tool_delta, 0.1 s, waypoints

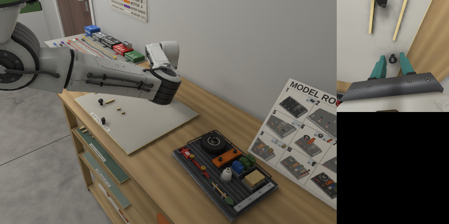R 18 611 936, 0 100 -1, 37 1 93, 38. Base. Camera 649, 2 60 80, 100 -3 0

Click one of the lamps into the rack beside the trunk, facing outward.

R500500503500500500472 B500500500
